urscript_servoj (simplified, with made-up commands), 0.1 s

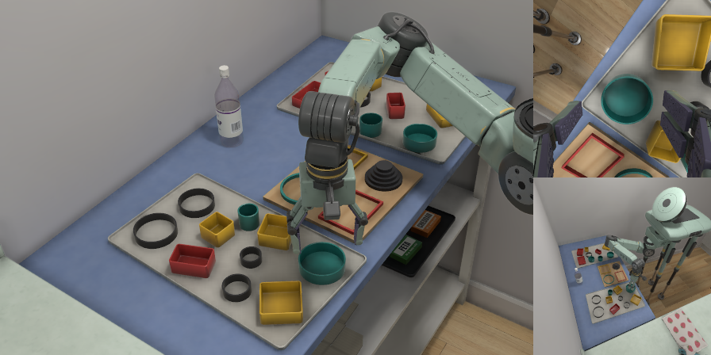R joints 22 104 -70 125 -67 98 -21, 490 249 91, 0 0 -100, 79 61 0, 91. Torso joints 549. Base. Camera 49 944 883, 49 -61 -62, -81 -59 -6
servoj([0.3894, 1.8195, -1.2237, 2.1760, -1.1675, 1.7038, -0.3679])
rq_move(62)
set_torso([0.549])
set_base([0.000, 0.000, 0.0000])

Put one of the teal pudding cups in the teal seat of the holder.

servoj([0.4014, 1.8141, -1.2310, 2.1789, -1.1782, 1.6968, -0.3607])
set_base([0.000, 0.000, -0.0001])
